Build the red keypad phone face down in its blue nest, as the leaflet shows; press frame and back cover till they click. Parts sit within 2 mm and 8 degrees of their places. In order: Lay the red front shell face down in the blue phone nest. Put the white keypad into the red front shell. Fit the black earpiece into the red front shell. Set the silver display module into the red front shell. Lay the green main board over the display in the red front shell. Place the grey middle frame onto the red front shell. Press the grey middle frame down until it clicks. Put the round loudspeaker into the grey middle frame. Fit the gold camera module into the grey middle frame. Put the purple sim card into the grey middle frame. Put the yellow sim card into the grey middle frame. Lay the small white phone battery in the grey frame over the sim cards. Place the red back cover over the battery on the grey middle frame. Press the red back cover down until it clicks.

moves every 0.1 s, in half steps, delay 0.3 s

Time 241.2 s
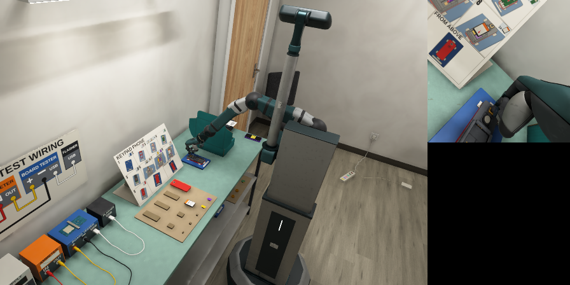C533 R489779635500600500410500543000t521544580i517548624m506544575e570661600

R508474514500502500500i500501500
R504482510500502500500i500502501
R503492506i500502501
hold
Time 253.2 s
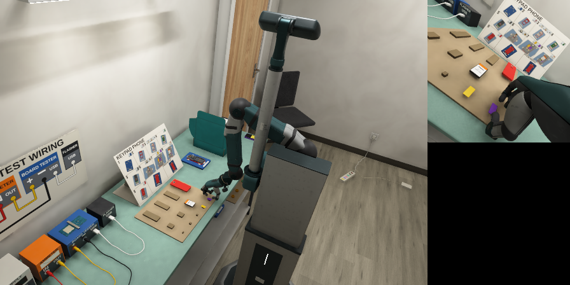C533 R522785542496599490413502550016t517525606i517568607m506544574e543645539

hold
hold
Rt500506500i500495500
Rt500505500i500499500
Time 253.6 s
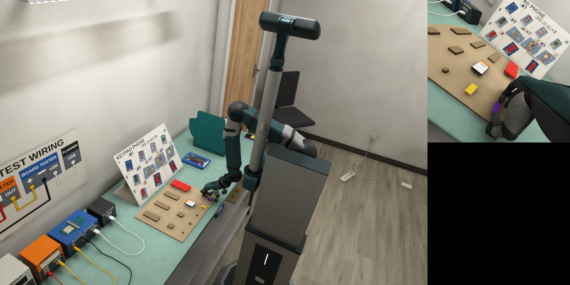C533 R522788542496599490413502550016t517525606i517568607m506544574e542648540

Rt500503499i500498499m500500498
Rt500499500i500498500m501500500
hold
Rt500500499i500497500m500500497
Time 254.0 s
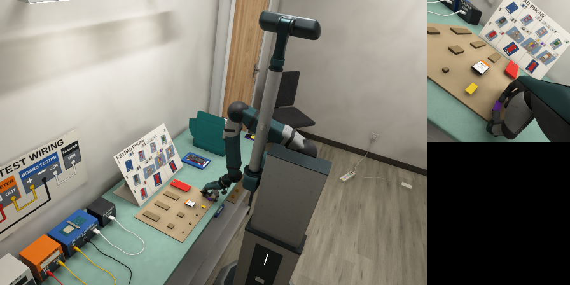C533 R522788542496599490413502549011t517529606i517566607m506544574e542648540

Rt500502499i500497499
hold
Rt500502500m500500497
R503494503t500502500m500500497
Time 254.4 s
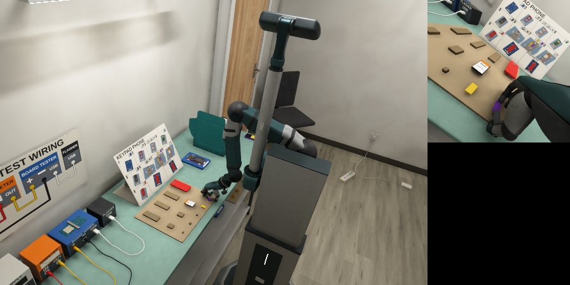C533 R522788542496599490413502549011t517528606i518564607m506544572e542648540

R504488507m500500497
R510492516500504500500i500497500
R512500521500508500500t500502499
R510510519
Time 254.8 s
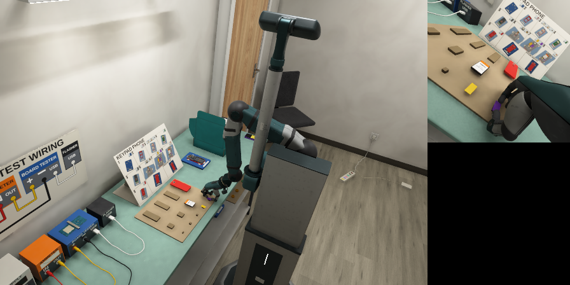C533 R522787543496599490413502550009t518529606i518563607m506544568e542648540

R504516510t500502499m500501499
R501516501
R500512500t500502500i500497499
Rt500502500
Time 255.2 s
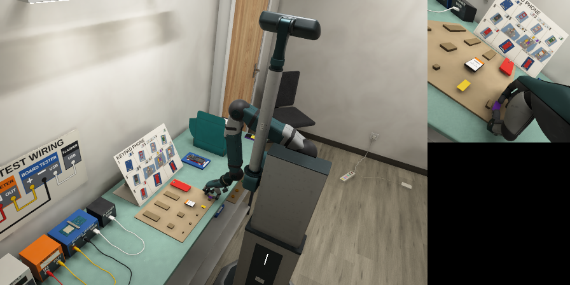C533 R524788546496599490415502553008t518530606i518563608m506544567e544647543

hold
Rt500499500i500502501m500500502
Rt500495502i499507502m500498504
Rt499493501i498510502m500500504
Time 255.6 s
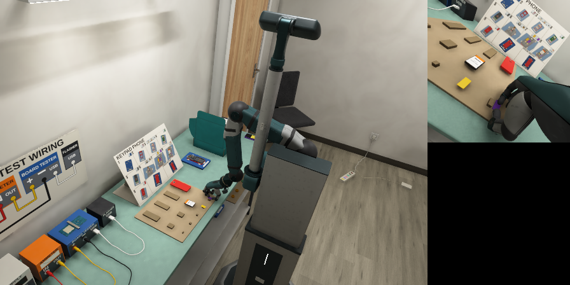C533 R524790546495599490415501553005t518532606i518559606m506545566e543650543

Rt499492502i498510502m500500502
Rt499493502i498509502m500500505
Rt500495500i499507501
Ri499506502
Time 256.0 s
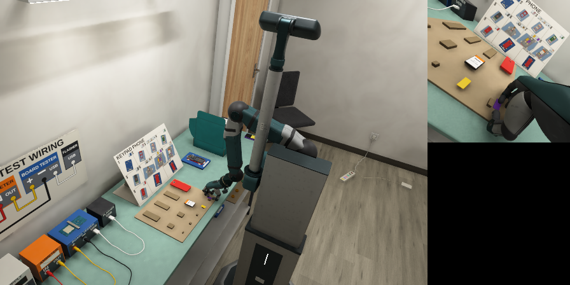C533 R524790546495599490415501553011t517528606i518565606m506544570e543650543

hold
R503502500
R503500500t499501500
R500498500t500502500i500502502
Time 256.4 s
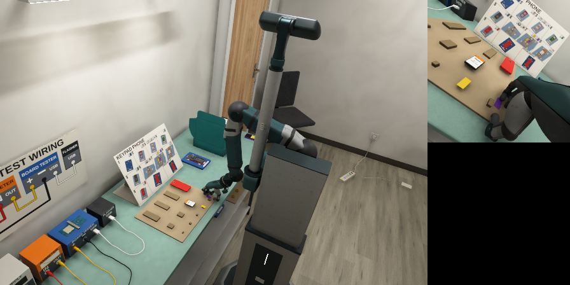C533 R524790546495599490415501553019t517522606i517571607m506543574e543650543

R500498500t499496500i498510501
Rt498490504i497515505
R500498500i497516505
Rt499493504i498513506
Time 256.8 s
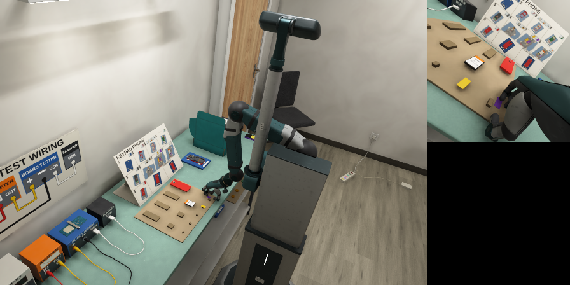C533 R524789546495599490415501553020t517523606i517572608m506543574e543649543

R500502500
Ri499506503
R500504500i500501501
Ri500500501
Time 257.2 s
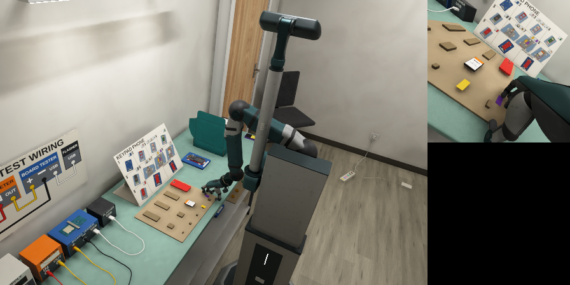C533 R524788546495599491415500553037t515513611i514586612m506543574e544648543

R501502501t501505495i502492495
R504492504499502499500t501512495i502484495
R507480507499504499500t501511496i502484495
R508472509t500501500i500497498
R507474510500504500500t500501499i500498498m500500497
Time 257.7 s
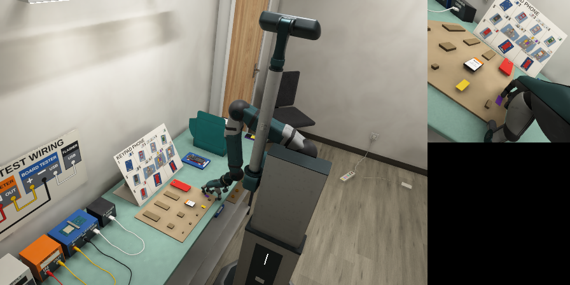C533 R524788546495599491415501553036t515513610i515586613m506543574e544648543

R504482507i500497500m500501500
R501488504t501502499m500500501
Rt501503500m500500502
R501498501i500499499m500499500
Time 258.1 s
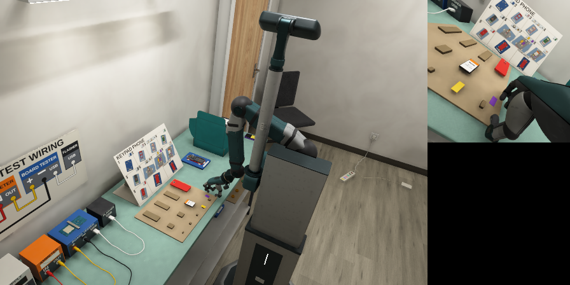C533 R525783548495599490416501555023t516521607i516574608m506543574e546643544

Ri500500499m500501500
Rt500500499i501498499m500500499
R499498501t500500499i501497499m500500497
R494492506t500499500i500500501m500500501
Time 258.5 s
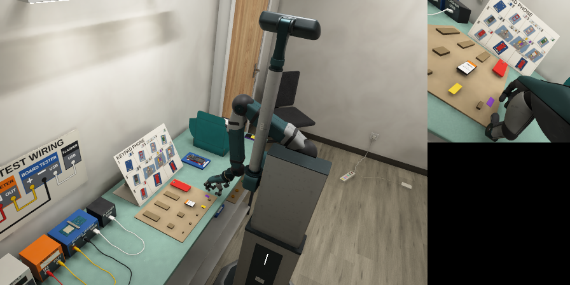C533 R525782549495599490417501555018t517524606i517569608m506543574e547641544

R487484510500502500500t500500501m500500501
R480482517i499502501
R476486521500504503500
R481502515
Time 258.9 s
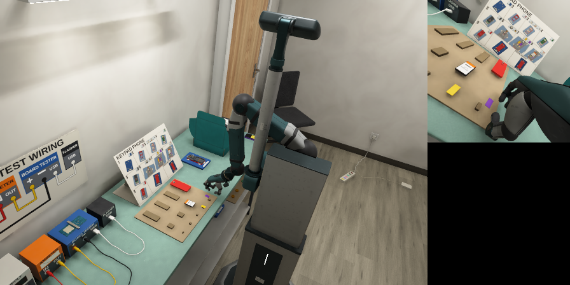C533 R525780549495599490417501556017t517524606i518568607m506543573e547641544

R494516506
R500518500
R500510500
hold
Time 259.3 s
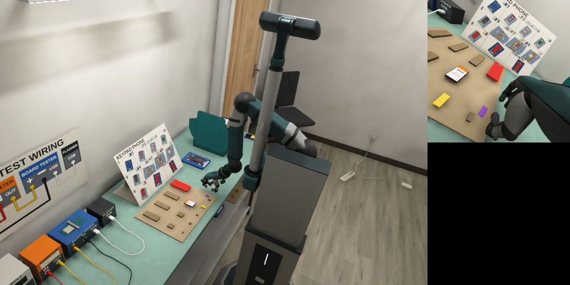C533 R521779553494599490418501557017t517524607i517569608m506543574e549639544

R500502500
hold
hold
R497510491500498500500
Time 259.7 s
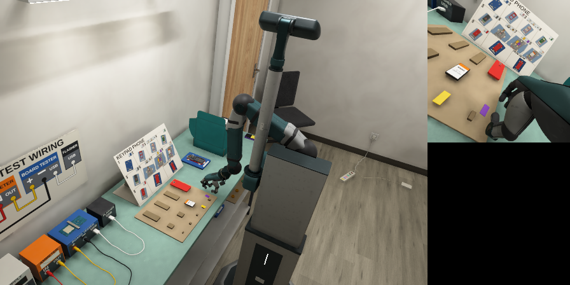C533 R521781553494599490418500557017t517524607i517569608m506543574e548641545

R495522486500496500500
R493528484500496500500
R494528489500496500500
R499524493
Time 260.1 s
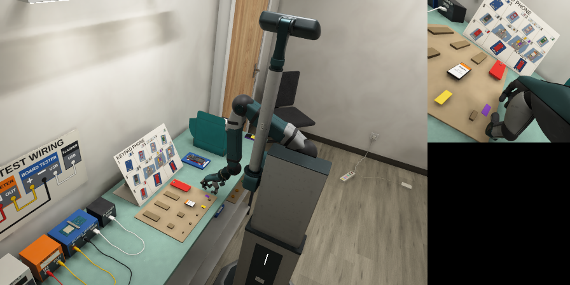C533 R520783551494599490417501556017t517524607i517569608m506543574e547642545

R499520496
R500516497
R500510500
R500506500
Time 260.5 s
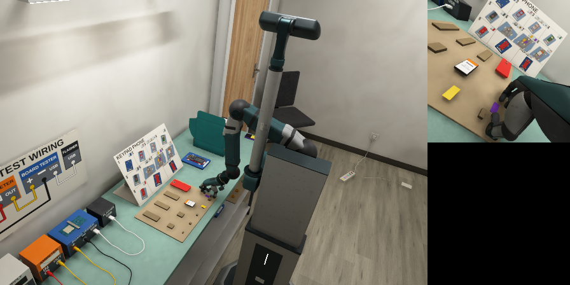C533 R519788550494599490416501555017t517524607i517569608m506543574e544648544

Rt501506500i501494500
Ri500498500
Rt500503499i500498499m500500498
Rt500502500i500499500m500500497
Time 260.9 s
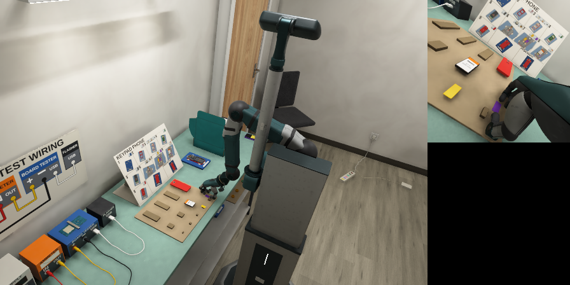C533 R519790549494599490416500555017t517524606i517569607m506543574e543650544

Rm500500497
Rm500500497
Rt500501500i500498500m500500497
R500498500t500502500m500500497
R503492500m500500497
